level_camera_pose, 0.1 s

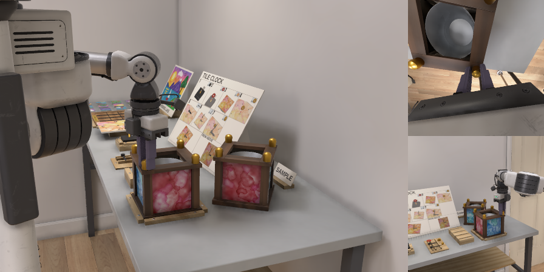R -130 356 953, 0 100 0, 67 0 -74, 20. Base. Camera 504, 0 29 96, 100 -1 0
R468589488500600500567500426020 B500500500

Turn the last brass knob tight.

R467589489500600499522499403000
